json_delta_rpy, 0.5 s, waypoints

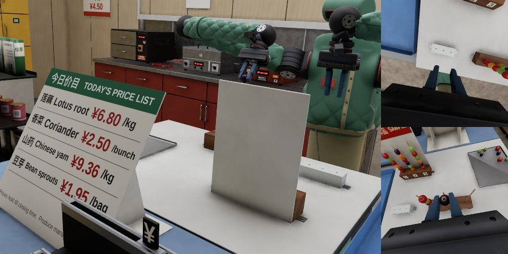R 656 -264 287, 70 -6 -71, -8 -100 0, 22. L 745 59 289, 0 0 -100, -16 -99 0, 28. Base. Camera 1923 207 476, -84 -46 -28, -49 87 5

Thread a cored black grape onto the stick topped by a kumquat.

{"right": {"position": {"x": -2.9, "y": 5.2, "z": -2.0}, "rotation": {"roll": 0.1, "pitch": 0.1, "yaw": 0.1}, "grip": 0.18}, "left": {"position": {"x": -0.7, "y": -0.4, "z": 0.4}, "rotation": {"roll": 0.3, "pitch": 0.0, "yaw": -0.1}}, "base": {"forward": 0.1, "left": 0.0, "turn_left": 0.1}}
